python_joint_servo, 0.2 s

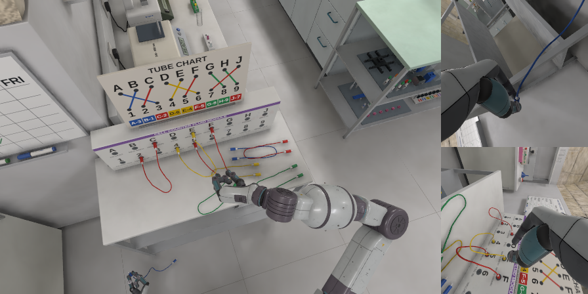R joints 163 52 -75 120 85 -54 -29, 735 -59 1101, 87 4 -50, -2 100 5, 8, tips 21 38 153, 23 78 155, 9 55 92. L joints 25 65 -40 91 66 65 -103, 566 539 320, 89 44 13, -43 90 -7, 0, tips 22 -43 153, 24 -72 156, 9 -55 81. Torso joints 101. Base. Camera 427 47 2002, 42 -13 -90, -29 -96 0
right.servo_j([2.837, 0.916, -1.314, 2.095, 1.480, -0.940, -0.506])
right.gripper.move(0.008)
right.move_thumb(0.021, 0.038, 0.153)
right.move_index(0.023, 0.078, 0.155)
right.move_middle(0.009, 0.055, 0.092)
left.servo_j([0.429, 1.139, -0.699, 1.581, 1.145, 1.132, -1.791])
left.gripper.move(0.000)
left.move_thumb(0.022, -0.043, 0.153)
left.move_index(0.024, -0.072, 0.156)
left.move_middle(0.009, -0.055, 0.081)
torso.move(0.101)
base.move(0.000, 0.000, 0.000)

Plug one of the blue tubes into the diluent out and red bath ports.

right.servo_j([2.788, 0.929, -1.337, 2.120, 1.437, -0.908, -0.492])
left.servo_j([0.405, 1.120, -0.666, 1.571, 1.123, 1.107, -1.777])
left.move_thumb(0.023, -0.049, 0.152)
left.move_index(0.025, -0.064, 0.154)
left.move_middle(0.009, -0.055, 0.082)
torso.move(0.124)
